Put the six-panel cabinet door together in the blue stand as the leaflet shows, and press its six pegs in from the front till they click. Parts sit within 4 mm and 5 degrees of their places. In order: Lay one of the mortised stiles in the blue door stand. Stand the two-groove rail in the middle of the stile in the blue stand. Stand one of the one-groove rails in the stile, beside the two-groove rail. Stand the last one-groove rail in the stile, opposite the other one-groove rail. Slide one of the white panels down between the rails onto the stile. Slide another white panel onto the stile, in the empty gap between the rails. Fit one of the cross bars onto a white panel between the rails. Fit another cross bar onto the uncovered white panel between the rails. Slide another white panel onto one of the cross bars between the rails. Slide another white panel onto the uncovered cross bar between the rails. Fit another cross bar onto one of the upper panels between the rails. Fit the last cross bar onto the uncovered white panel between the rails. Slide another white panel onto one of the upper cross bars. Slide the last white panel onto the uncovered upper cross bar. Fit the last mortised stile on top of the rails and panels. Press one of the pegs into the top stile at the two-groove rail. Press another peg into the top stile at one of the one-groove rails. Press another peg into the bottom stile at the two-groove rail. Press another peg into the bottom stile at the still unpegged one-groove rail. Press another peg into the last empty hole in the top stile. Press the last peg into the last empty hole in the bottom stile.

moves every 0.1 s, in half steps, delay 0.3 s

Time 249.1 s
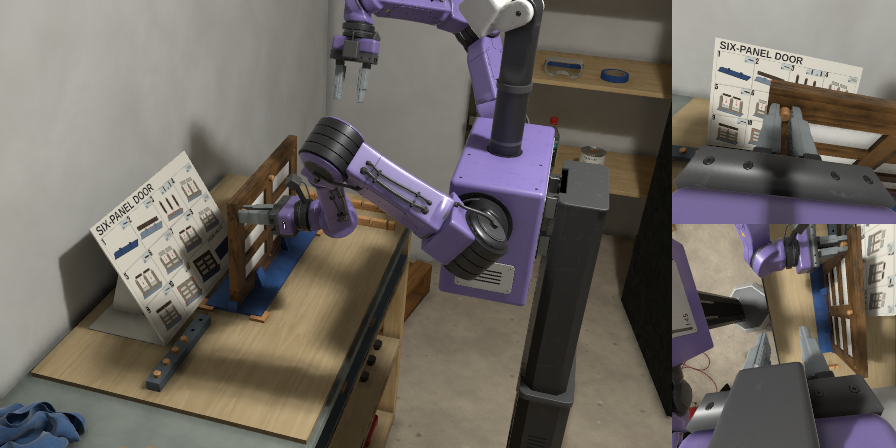C530 R514647648490594467404500530040e590619705 L457703619406517529529500596014e506631547

L504500498
L517506494
L529512491
L527512493
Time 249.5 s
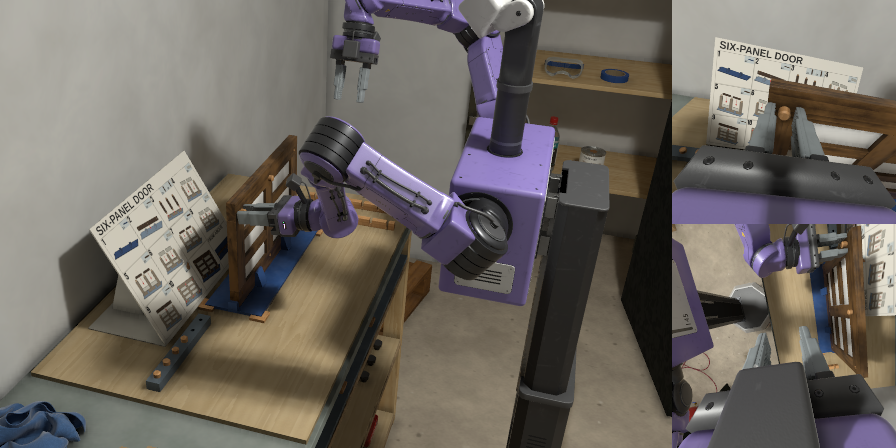C530 R514647648490594467404500530040e590619705 L457703619406517529529500596024e505631547

hold
hold
hold
hold
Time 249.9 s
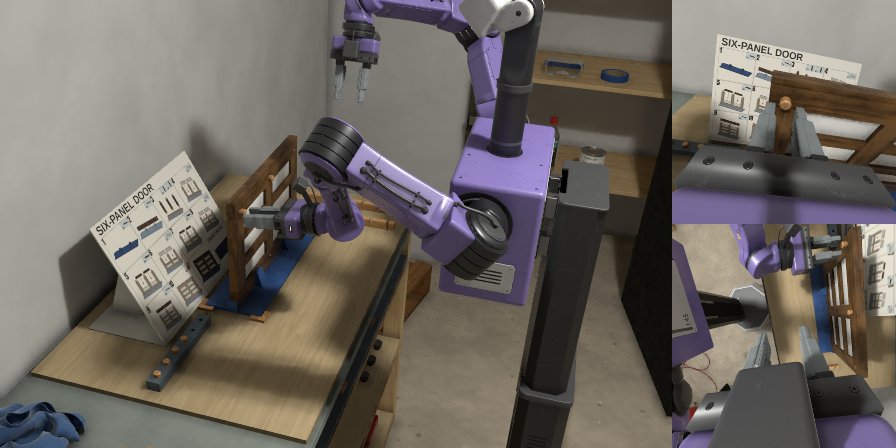C530 R514647648490594467404500530040e590619705 L461705618406517529529500596024e505632548

hold
L500498498500500500476
hold
L500500498
hold
